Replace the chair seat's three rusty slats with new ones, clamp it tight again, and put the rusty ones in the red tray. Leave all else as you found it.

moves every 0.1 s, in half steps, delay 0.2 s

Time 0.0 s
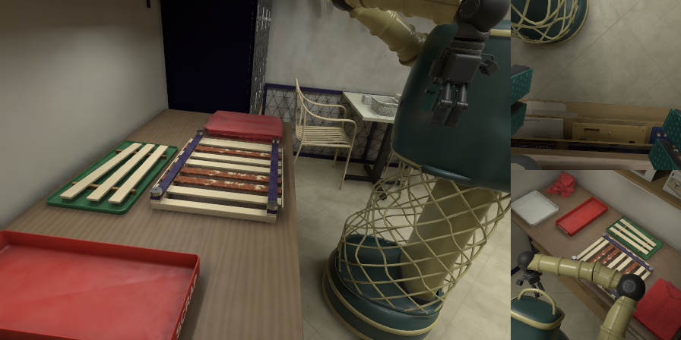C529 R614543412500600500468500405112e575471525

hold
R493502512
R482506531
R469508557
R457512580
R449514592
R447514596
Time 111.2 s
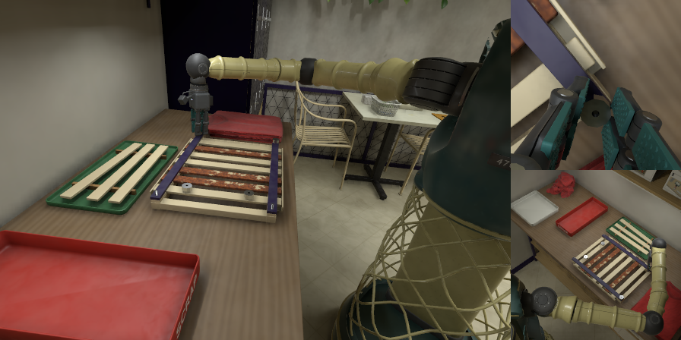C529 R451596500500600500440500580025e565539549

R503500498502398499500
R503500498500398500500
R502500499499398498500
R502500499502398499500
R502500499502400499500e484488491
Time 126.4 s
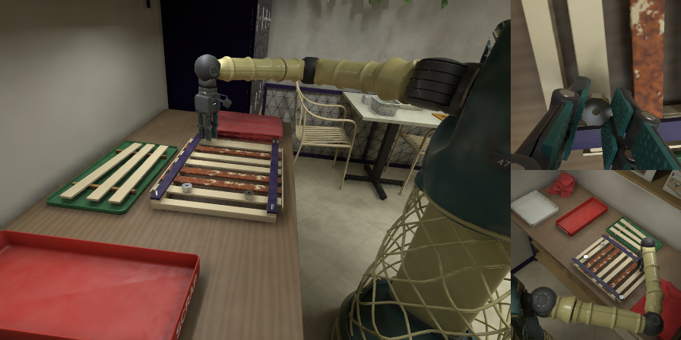C529 R464596487499600500447500416024e568539552

R506512498500536500500
R502510499500534500500
R500506500500520500500
hold
hold
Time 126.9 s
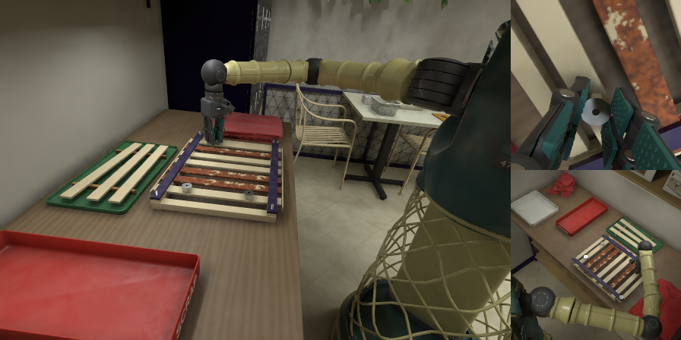C529 R467598487500600500423500436024e570539552

hold
hold
hold
R500502500
R500502500500502500500
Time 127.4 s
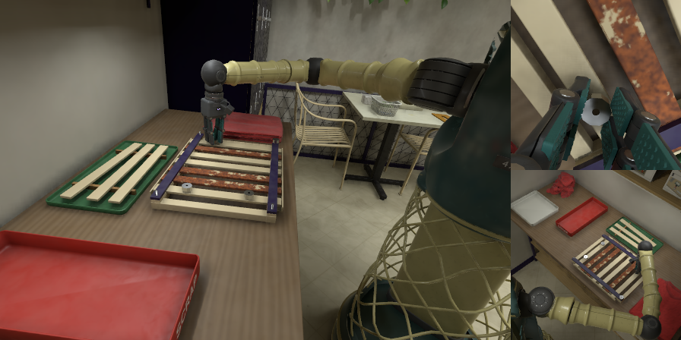C529 R467598487500600500422500438024e570539552

R500502500
hold
hold
R500502500500500500516
hold
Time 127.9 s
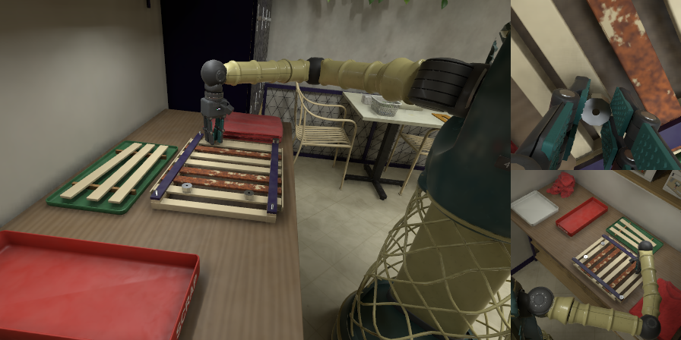C529 R467598487500600500421500439024e569539552

hold
R502498499
R502486499
R503474498500504500500
R512466497500516500500
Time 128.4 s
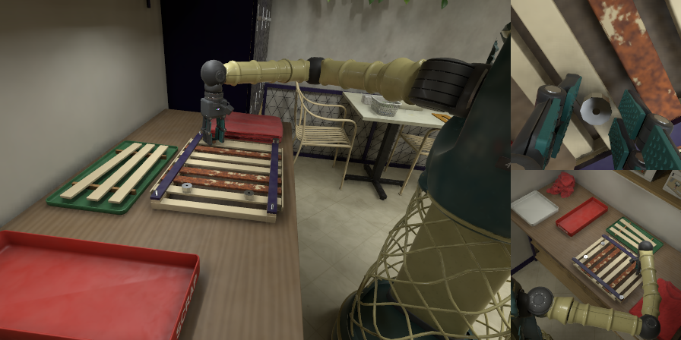C529 R467598487500600500421500439040e569539552

R526468499500530500506
R552478501500538500500
R575490504500540500500
R594496507500538500500
R604498507499538498500
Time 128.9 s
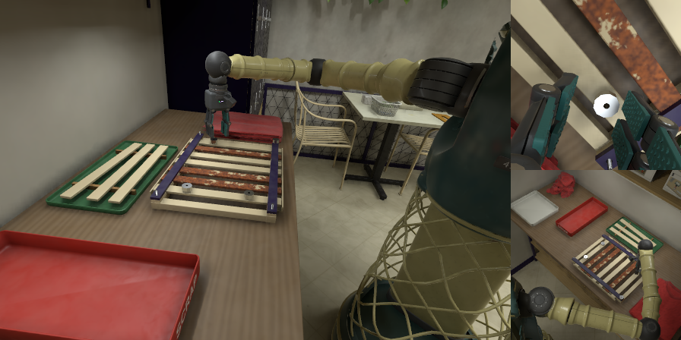C529 R472591488499600500411499455046e574541554

R608498509499538498500e584518528
R610500510501538497500e588512527
R609500508501538497500e588514523
R608502509499540498500e592522518
R596502510499540498500
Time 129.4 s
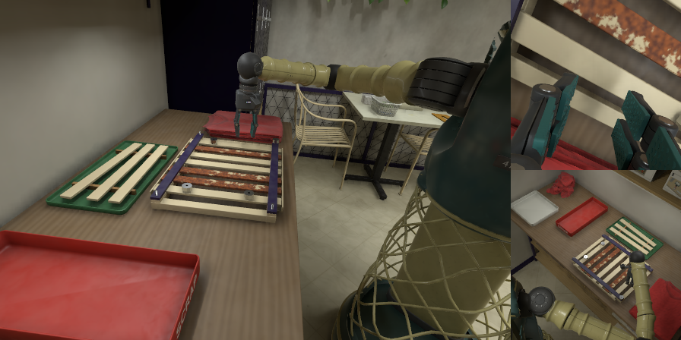C529 R502591491499600500400499493046e601547563

R584504510499538498500
R564504510499538498500e563478511
R544506511499536498500e544460509
R519508511499524496500
R500508510498508497500
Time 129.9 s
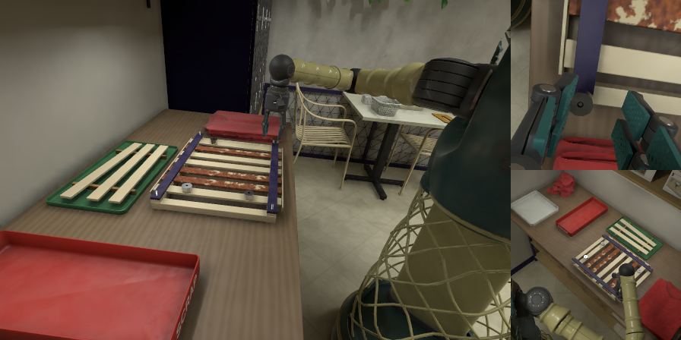C529 R525590492498600501404498529046e621546567

hold
hold
hold
hold
R507494493
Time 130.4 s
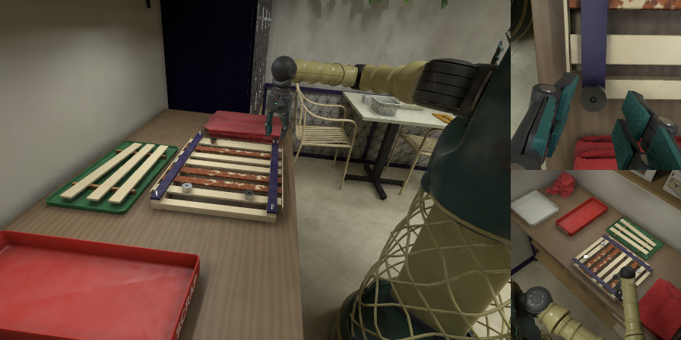C529 R526592495500600499407500536046e622545567

R507494493
R506494494
R502498496
hold
hold
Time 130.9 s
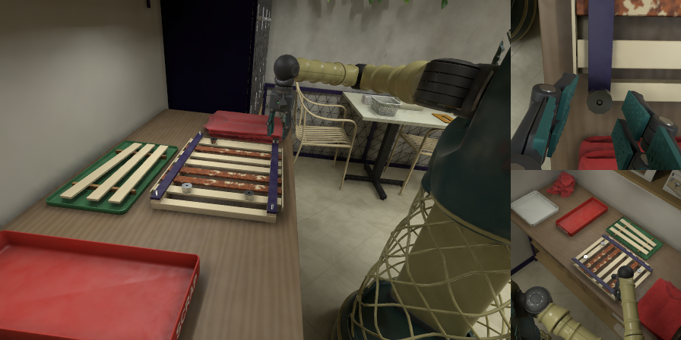C529 R528590492500600500406500535046e622545567

hold
R502512499500500500493
R501524497
R501528497
R502522499501500502482
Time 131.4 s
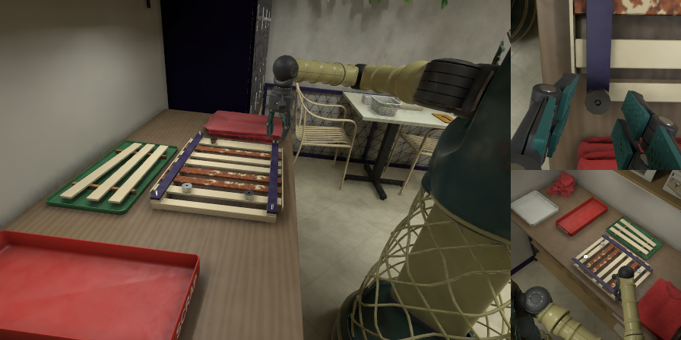C529 R527592493500600500406500535041e622545567

R501512502
R503506501499492498500
R506504498499456498500
R503504498499418498500
R504502495501400497500
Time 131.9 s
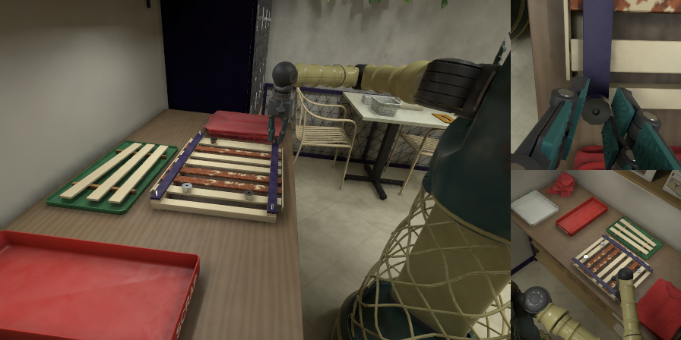C529 R526596494500600500405500530025e622545567

R504502495501398497500
R504502495499398498500
R505502497499396498500
R505502497499396498500
R504502495499396498500
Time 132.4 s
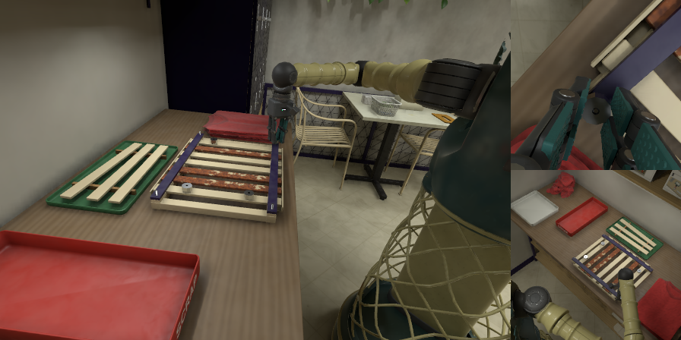C529 R526596494500600500418500443024e622541567

R504502495499396498500
R504502495499396498500
R504502495501404497513
R504502495502438499500
R502500496500482500500
